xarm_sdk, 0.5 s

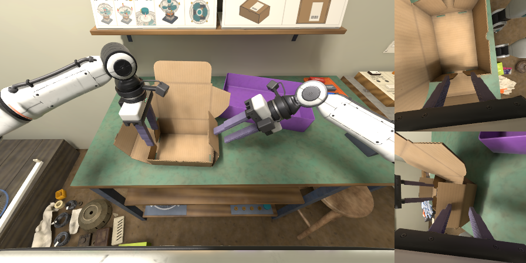R 458 -87 100, 3 74 -67, -3 -67 -74, 50. L 469 154 90, 0 -5 -100, -100 4 0, 60. Base. Head 0 52. Camera 144 0 515, 62 0 -78, 0 -100 0
right.set_servo_cartesian([458.3, -86.6, 100.0, -132.1, 0.1, -2.3])
right.set_gripper_position(331)
left.set_servo_cartesian([469.2, 154.4, 89.8, -179.9, -2.8, -92.3])
left.set_gripper_position(398)
base.move(0.0, 0.0, 0.0)
head.move(-0.1, 51.7)

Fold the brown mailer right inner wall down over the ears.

right.set_servo_cartesian([459.0, -86.3, 99.6, -132.1, 0.2, -2.3])
left.set_servo_cartesian([468.0, 154.2, 79.7, -179.9, -2.9, -92.3])
left.set_gripper_position(189)
